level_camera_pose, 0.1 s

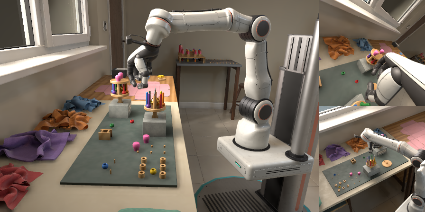R -87 238 1005, 0 100 0, -52 0 86, 13, tips 24 42 155, 25 91 157, 9 62 106, -14 57 93, -30 56 85. Base. Camera 410, 0 30 95, 100 -1 0
R478560501500600500448500586013t500500500i500500500m500500500r500500500l500500500 B500500500

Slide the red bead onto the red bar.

R475563503500600500463500593013
